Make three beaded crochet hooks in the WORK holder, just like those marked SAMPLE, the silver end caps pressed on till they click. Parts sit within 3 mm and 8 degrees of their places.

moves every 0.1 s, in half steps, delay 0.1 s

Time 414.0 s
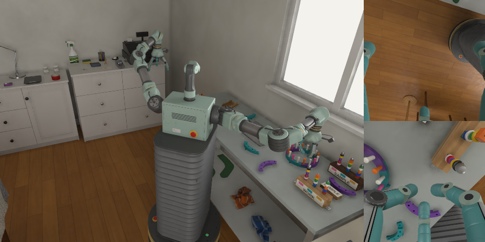C529 R673716551500600500412500452024t500480647i517510647m483510647e614674513 L452664749500600500594500467142t500582647i571459647m429459647e425630689

R508514633502484499500e574518562
R508516633502486499500e574518568
R506518634502486499500e574522574
R504518634500486500500e571520579
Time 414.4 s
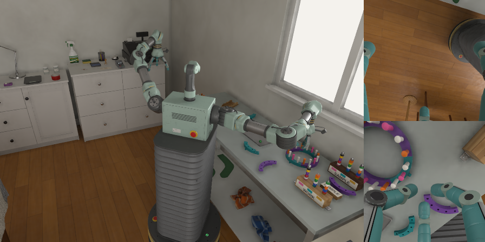C529 R675719578500600500418500443024t500480647i517510647m483510647e630677527 L452664749500600500594500467142t500582647i571459647m429459647e424630689

R498518634500484500500e569516586
R493518633502484499500e563514588
R487518633502484499500e558512591
R480518633502484499500e552508593
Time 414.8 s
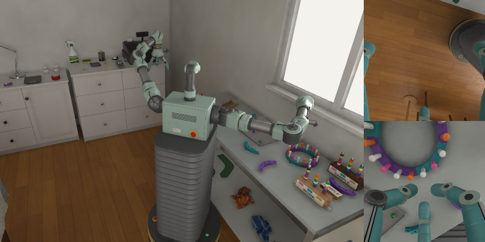C529 R675723599500600500423500436024t500480647i517510647m483510647e639680538 L453664749500600500594500467142t500582647i571459647m429459647e424629689

R472518631500484500500e550508598
R467520629500484500500
R460520626502484499500
R454520626502484499500
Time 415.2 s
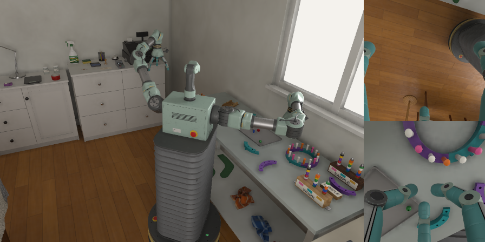C529 R671727623499600500430499429024t500480647i517510647m483510647e648681555 L452664749500600500594500467142t500582647i571459647m429459647e424629689

R444520623502484499500
R439518620500484500500
R432518616500484500500
R429518613502484499500
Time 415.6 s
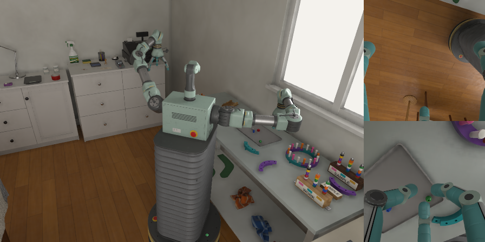C529 R660731647500600500438499421024t500480647i517510647m483510647e654683578 L452664749500600500594500467142t500582647i571459647m429459647e424629689

R424522612502484499500
R424524610502482499500e499508617
R423528608500480500500e492510615
R426532605502480499500e486514615
